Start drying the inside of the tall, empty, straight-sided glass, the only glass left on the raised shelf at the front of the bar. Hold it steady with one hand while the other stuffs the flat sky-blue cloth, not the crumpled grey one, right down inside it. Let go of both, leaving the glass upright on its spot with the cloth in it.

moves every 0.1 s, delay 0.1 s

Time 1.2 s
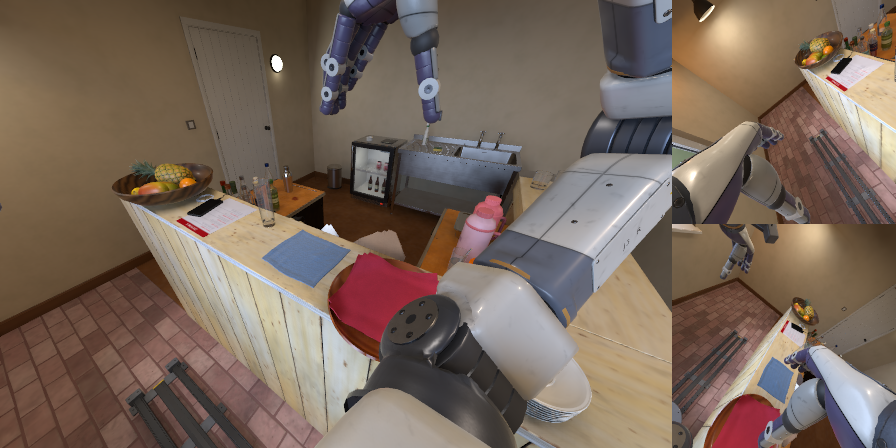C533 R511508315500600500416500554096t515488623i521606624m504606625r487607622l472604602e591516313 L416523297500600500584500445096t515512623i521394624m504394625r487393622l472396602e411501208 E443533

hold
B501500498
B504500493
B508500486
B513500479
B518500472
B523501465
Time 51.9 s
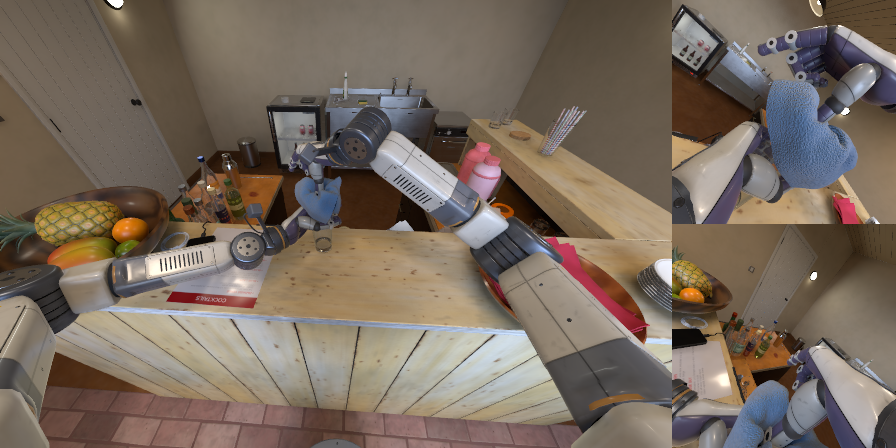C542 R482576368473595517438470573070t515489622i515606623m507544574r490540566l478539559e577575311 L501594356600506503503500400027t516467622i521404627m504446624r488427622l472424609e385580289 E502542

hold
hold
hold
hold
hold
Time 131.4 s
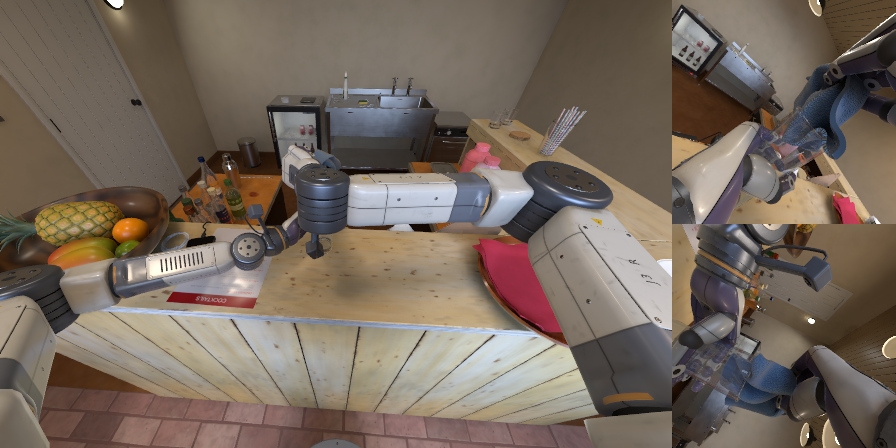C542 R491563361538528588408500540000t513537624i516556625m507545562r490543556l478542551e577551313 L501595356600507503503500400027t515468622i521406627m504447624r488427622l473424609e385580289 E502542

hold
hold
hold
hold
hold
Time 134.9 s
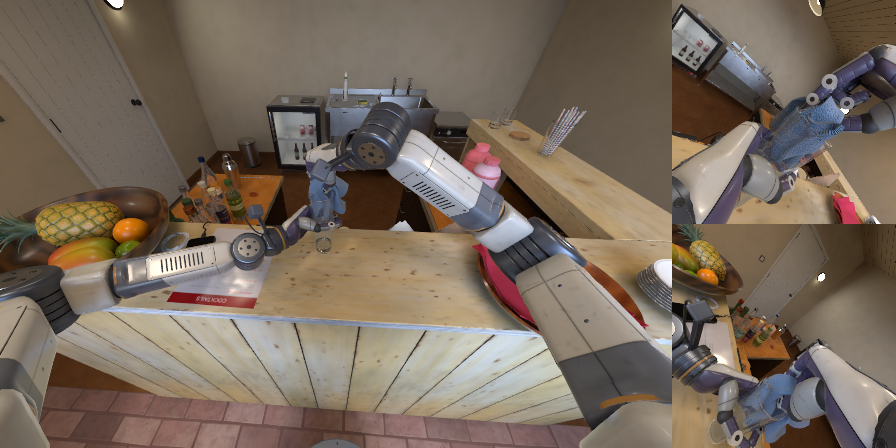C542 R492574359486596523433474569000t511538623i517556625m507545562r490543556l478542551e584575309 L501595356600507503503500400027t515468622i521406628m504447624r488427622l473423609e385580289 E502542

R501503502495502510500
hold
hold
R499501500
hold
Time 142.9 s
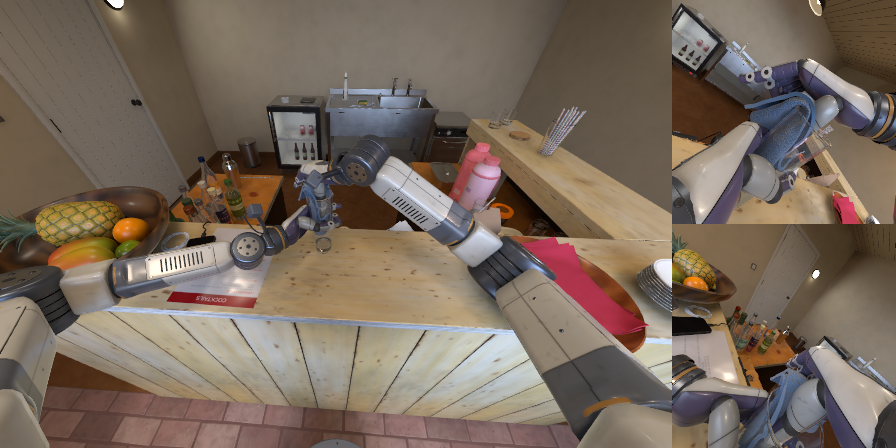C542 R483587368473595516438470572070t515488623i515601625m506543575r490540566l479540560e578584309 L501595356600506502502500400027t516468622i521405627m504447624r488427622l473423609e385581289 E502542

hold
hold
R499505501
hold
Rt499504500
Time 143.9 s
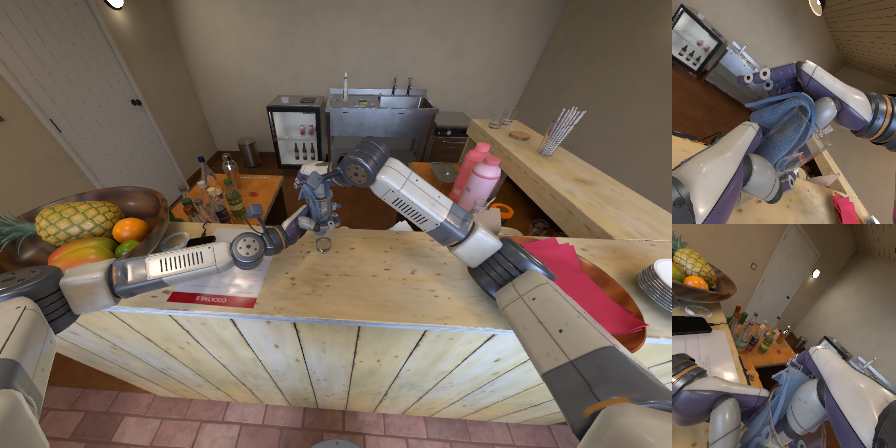C542 R483588368473595516438470572067t516490623i515601625m506543575r490540566l479540560e578584308 L501595356600506503503500400027t516468622i521405627m504447624r488427622l473423609e385580289 E502542

R500501498
R502500494
R503497492
R503493492501502500500
R505485495501508500500
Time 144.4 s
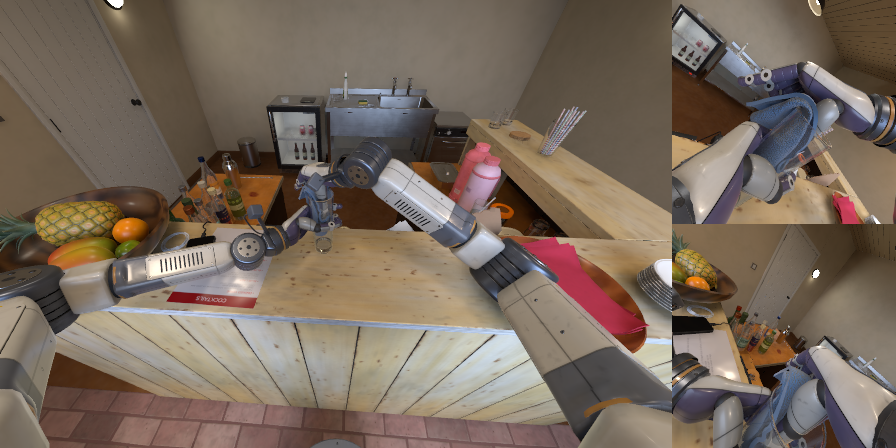C542 R484588366473595516438470573066t514491623i515602625m506544575r490540566l479540560e579585308 L501595356600507502502500400027t515468622i521406628m504447624r488427622l473422609e385580289 E502542

R507477498501515500500
R508470501501520500500t501500501
R508469503500521500500m500498498
R507466504500521500500t502500500
R507466504500521500500
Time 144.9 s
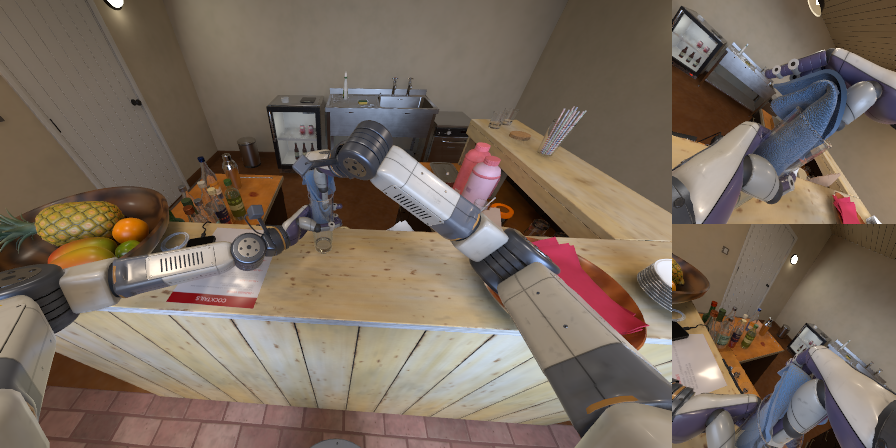C542 R487578366478595522456470585066t514492623i515602625m506543575r490540566l479539560e577580310 L501595356600507503503500400027t515468622i521406628m504447624r488427622l473422609e385580290 E502542

R507468504501521500500t502500500
R507473504501521500500e484474508
R506479505500521500500e486477506
R505485505500521500500e488475505
R505490505500520499500e490474504
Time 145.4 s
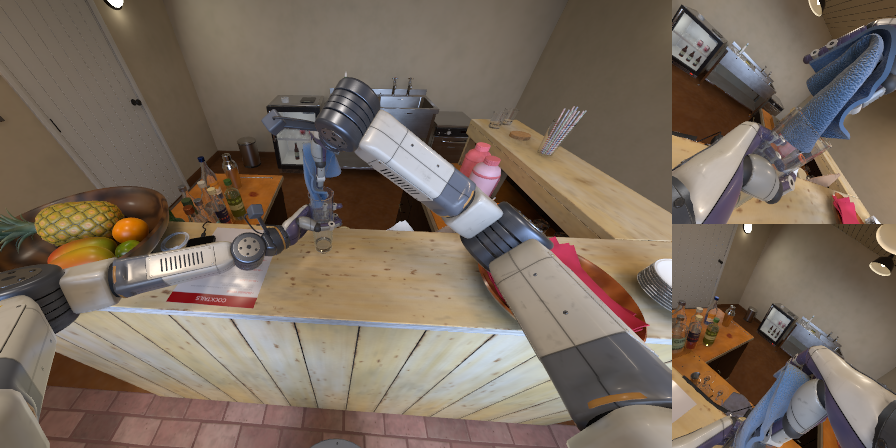C542 R491563368486595529489470595066t516492623i515602625m506543574r490540566l479539560e570568314 L501595356600507503503500400027t515468622i521406628m504447624r488427622l473422609e385580290 E502542

R506494505500520499500m501500499e492472503
R506496505500521499500e490472503
R506498503500521500500e490475501
R506499501500520500500e487476501
R506499501500520500500t499500500m499500501e487477500
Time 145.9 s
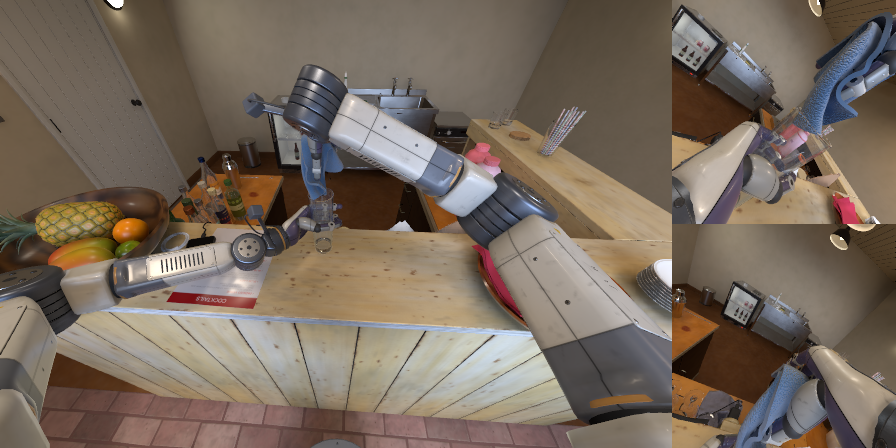C542 R494560371497595532522470593066t516492623i515602625m507543573r490540566l479539560e565555315 L501595356600507503503500400027t515468622i521406628m504447624r488427622l473422609e385580289 E502542

R505500500500519500500e488476499
R505501499500516500500e488480499
R503499499500510500500e493487499
hold
hold
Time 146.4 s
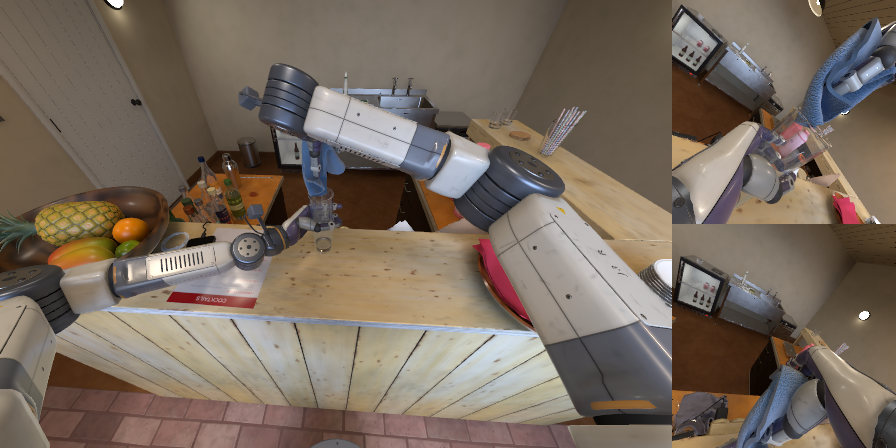C542 R497560371506595532547469583066t515492623i515602625m506543574r490540566l479539560e560546315 L501595356600507503503500400027t515468622i521406628m504447624r488427622l473422609e385580289 E502542

hold
hold
hold
hold
hold
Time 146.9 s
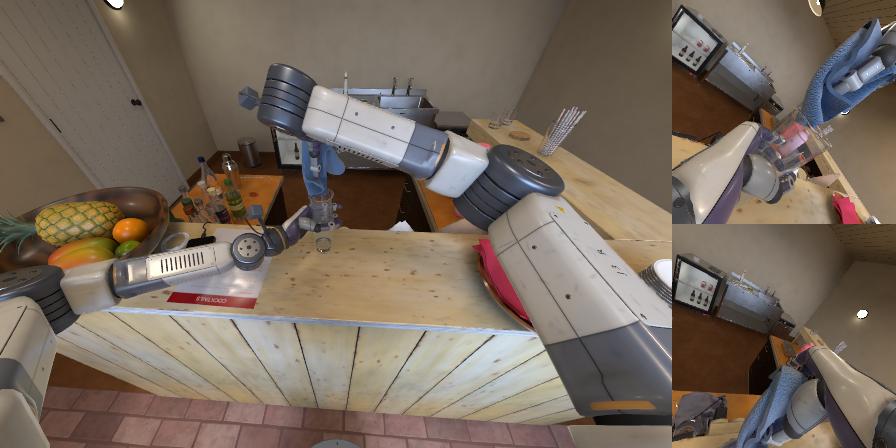C542 R497560371506595531547470583066t515492623i515602625m506543574r490540566l479539560e560546315 L501595356600507503503500400027t515468622i521406628m504447624r488427622l473422609e385580289 E502542

hold
hold
hold
hold
hold
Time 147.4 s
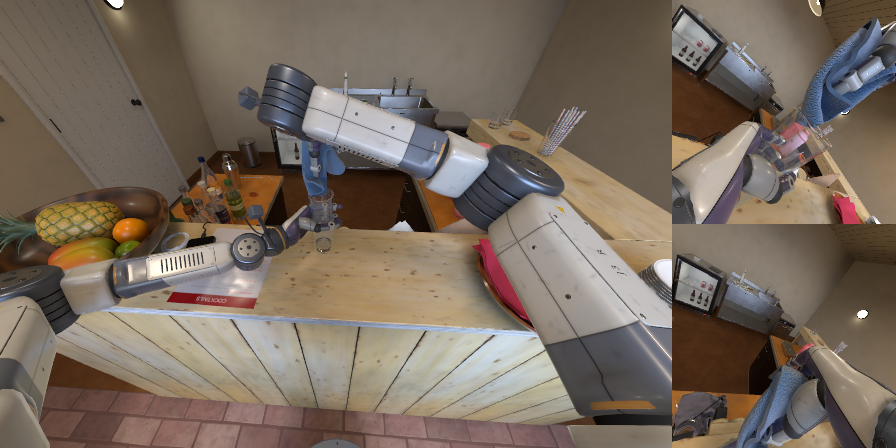C542 R497560371506595531547470583066t515492623i515602625m506543574r490540566l479539560e560546315 L501595356600507503503500400027t515468622i521406628m504447624r488427622l473422609e385580289 E502542

hold
hold
hold
Rt501500500
hold
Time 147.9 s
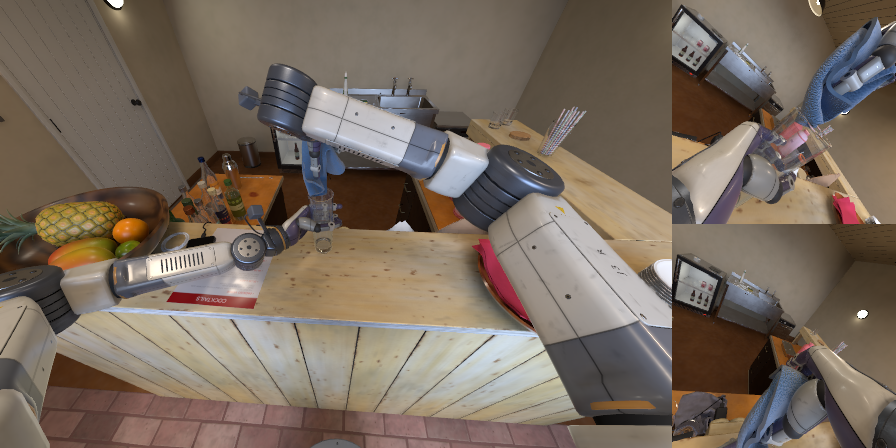C542 R497560371506595531547470583066t515492623i515602625m506543574r490540566l479539560e560546315 L501595356600507503503500400027t515468622i521406628m504447624r488427622l473422609e385580289 E502542

hold
hold
hold
hold
hold
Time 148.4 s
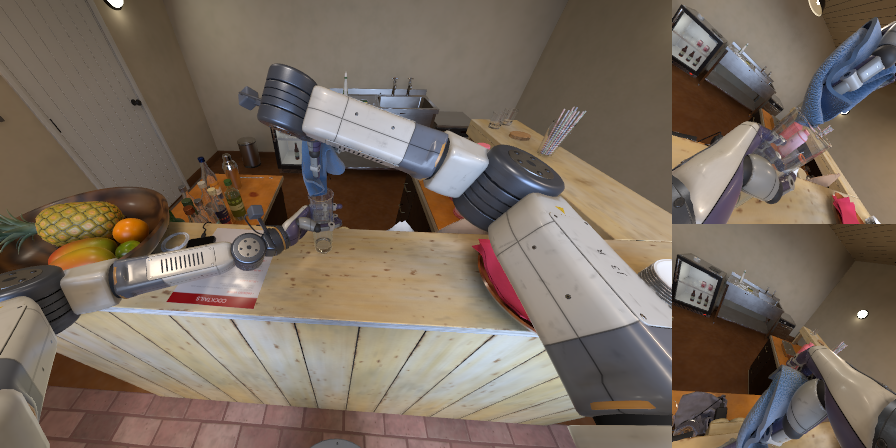C542 R497560371506595531547470583066t516492623i515603625m506543574r490540566l479539560e560546315 L501595356600507503503500400027t515468622i521406628m504447624r488427622l473422609e385580289 E502542

hold
Rt499501500
hold
hold
hold
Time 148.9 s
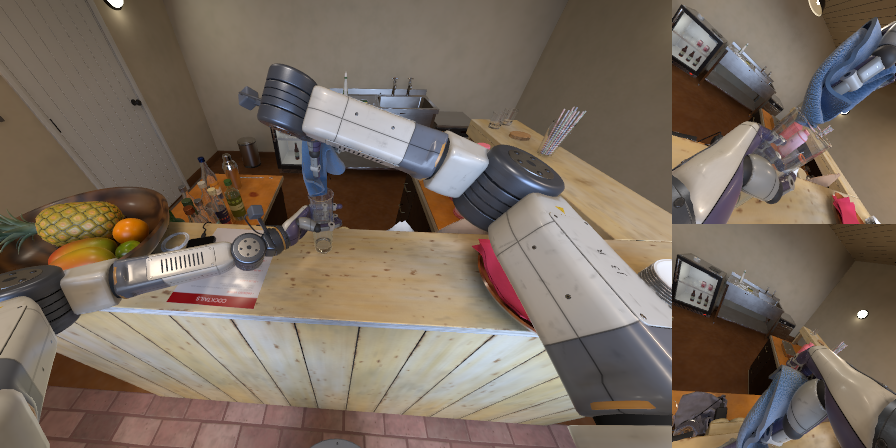C542 R497560371506595531547470583066t515492623i515603625m506543574r490540566l479539560e560546315 L501595356600507503503500400027t515468622i521406628m504447624r488427622l473422609e385580289 E502542

hold
hold
hold
Rt501500499
hold
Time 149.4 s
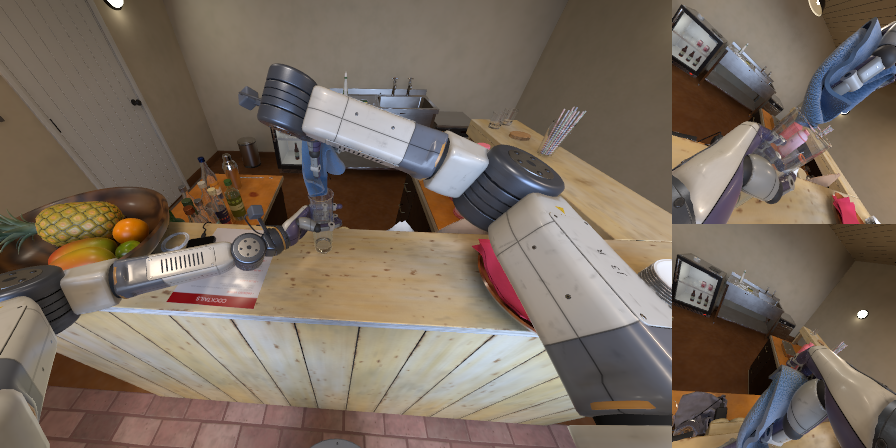C542 R497560371506595531547470583066t515492623i515603625m506543574r490540566l479539560e560546315 L501595356600507503503500400027t515468622i521406628m504447624r488427622l473422609e385580289 E502542

Rt501499500
hold
hold
hold
Rt500501500
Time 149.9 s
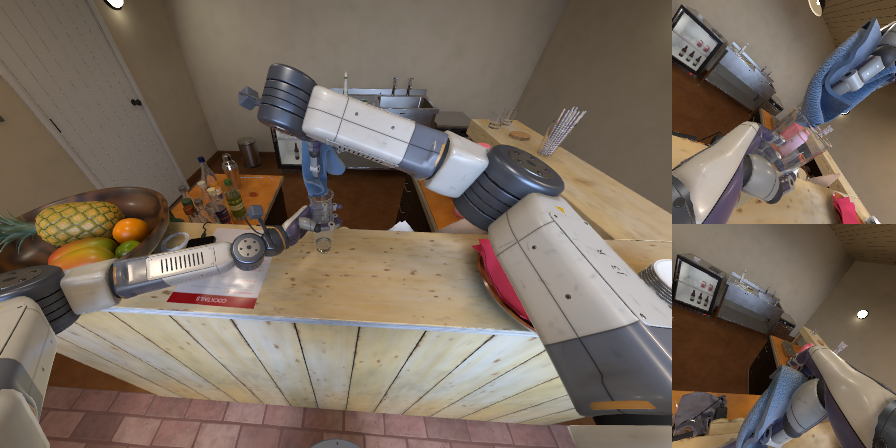C542 R497560371506595531547470583067t516492623i515603624m506543574r490540566l479539560e560546315 L501595356600507503503500400027t515468622i521406628m504447624r488427622l473422609e385580289 E502542

hold
hold
Rt499500499
Rt499497500
hold
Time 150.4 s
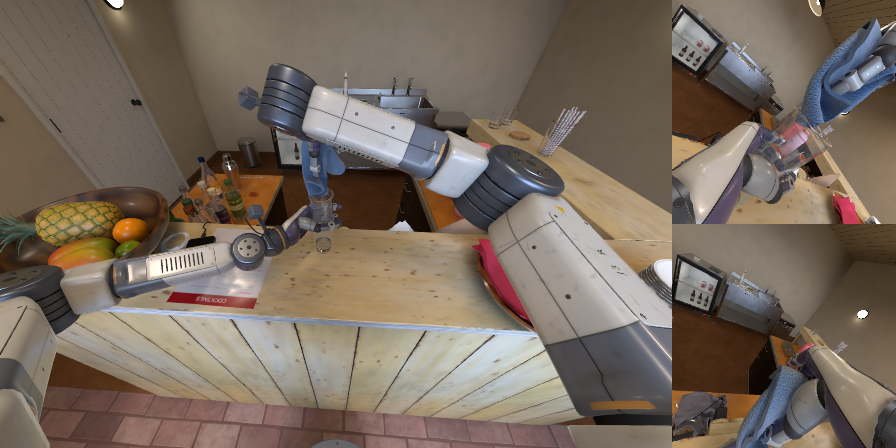C542 R497560371506595531547470583066t516492623i515603624m506543574r490540566l479539560e560546315 L501595356600507503503500400027t515468622i521406628m504447624r488427622l473422609e385580289 E502542

hold
Rt500498500
hold
Rt500498499
hold
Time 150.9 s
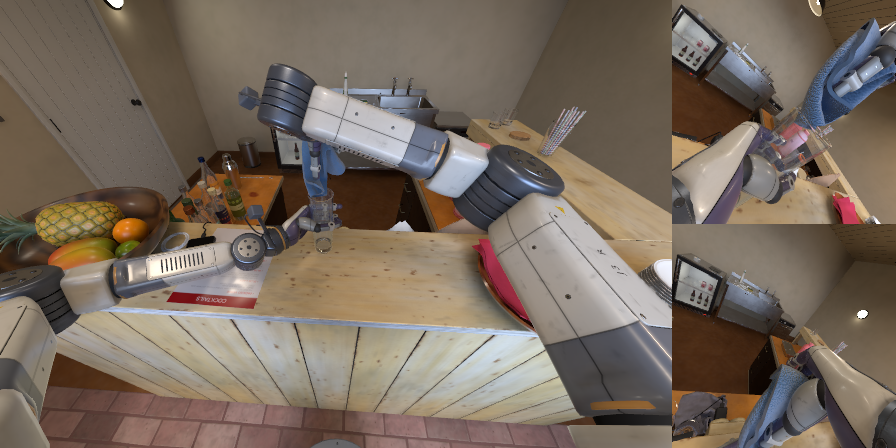C542 R497560371506595531547470583071t515488623i515604624m506543574r490540566l479539560e560546315 L501595356600507503503500400027t515468622i521406628m504447624r488427622l473422609e385580289 E502542

hold
hold
Rt500500501
Rt500501501
hold
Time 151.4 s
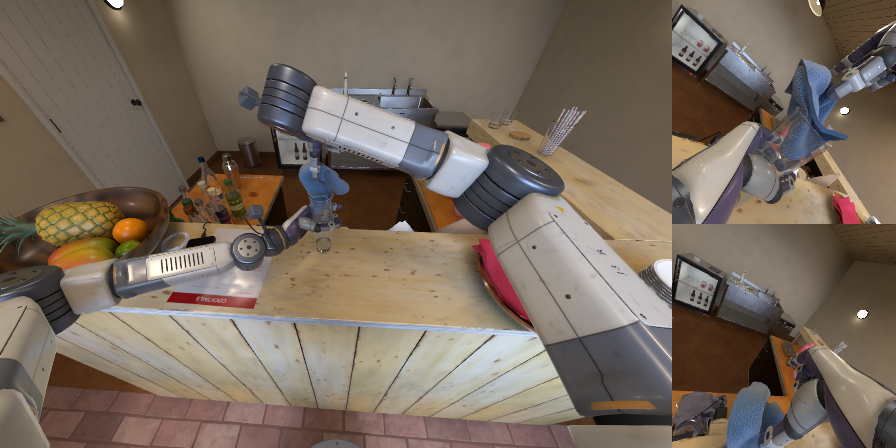C542 R497560371506595531547470583072t515487622i515604624m506543574r490540566l479539560e560546315 L501595356600507503503500400027t515468622i521406628m504447624r488427622l473422609e385580289 E502542

hold
hold
hold
hold
hold
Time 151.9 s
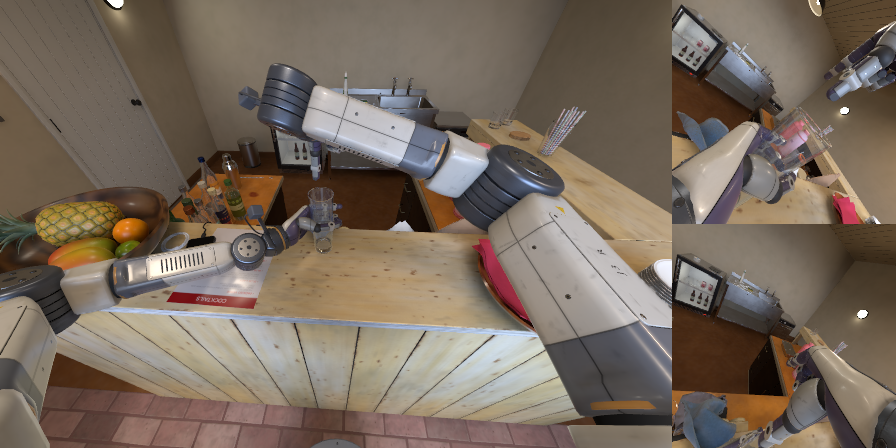C542 R497560371506595531547470583071t515488623i515604624m506543574r490540566l479539560e560546315 L501595356600507503503500400027t515468622i521406628m504447624r488427622l473422609e385580289 E502542

hold
hold
hold
hold
hold
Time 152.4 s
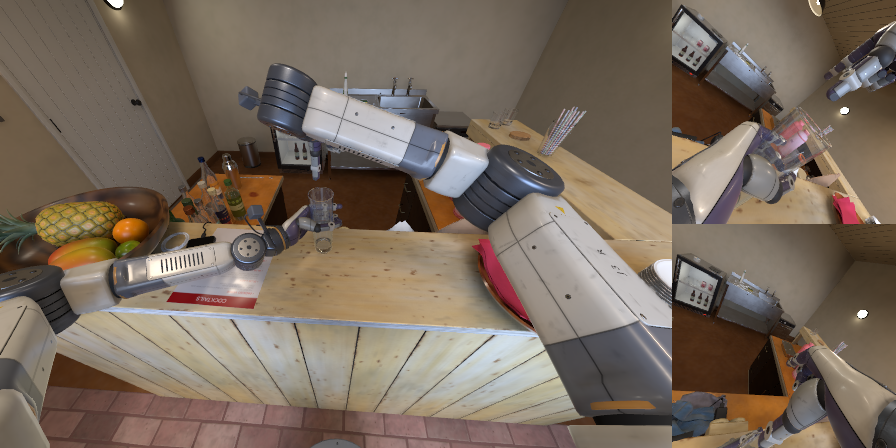C542 R497560371506595531547470583071t515488623i515604624m506543574r490540566l479539560e560546315 L501595356600507503503500400027t515468622i521406628m504447624r488427622l473422609e385580289 E502542

hold
hold
hold
hold
hold
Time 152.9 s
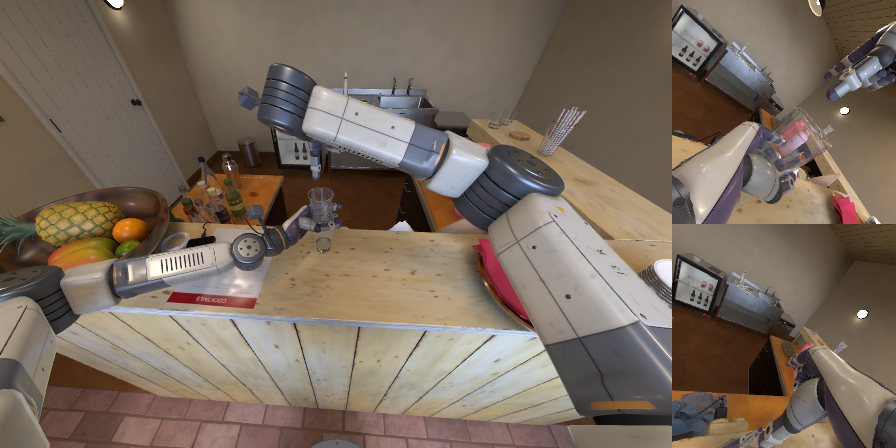C542 R497560371506595531547470583071t515488623i515604624m506543574r490540566l479539560e560546315 L501595356600507503503500400027t515468622i521406628m504447624r488427622l473422609e385580289 E502542

hold
hold
hold
hold
hold
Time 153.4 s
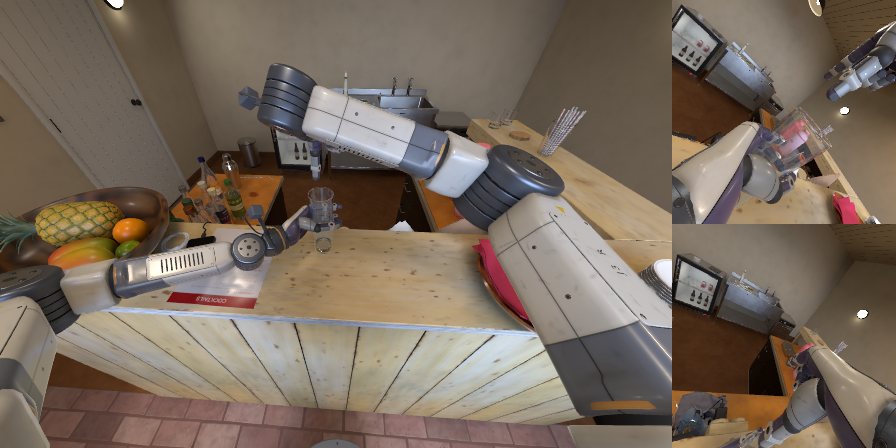C542 R497560371506595531547470583071t515488623i515604624m506543574r490540566l479539560e560546315 L501595356600507503503500400027t515468622i521406628m504447624r488427622l473422609e385580289 E502542

hold
hold
hold
hold
hold
